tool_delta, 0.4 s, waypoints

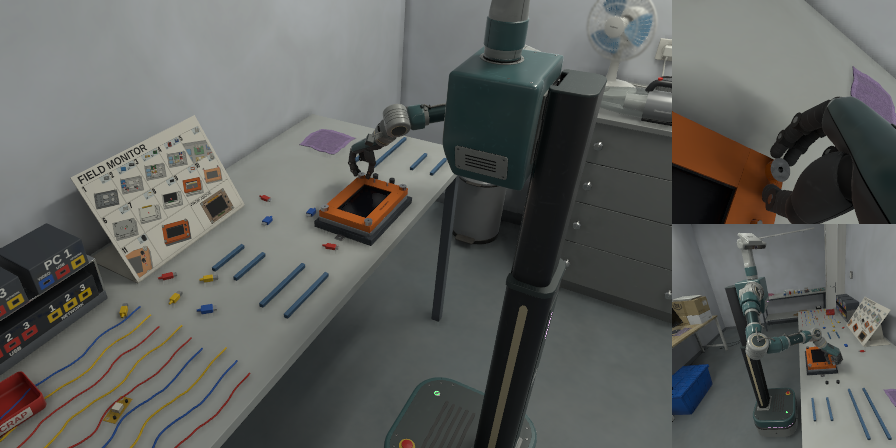R 67 846 1507, 0 100 -1, -78 1 62, 24, tips 15 27 124, 23 66 125, 7 67 125, -10 40 66, -21 39 60. Base. Camera 1715, -1 57 82, 100 2 0

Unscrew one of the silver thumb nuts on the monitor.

R501502499499499574489t500506500i500492500m499497500r500500500l500500500 B500500500
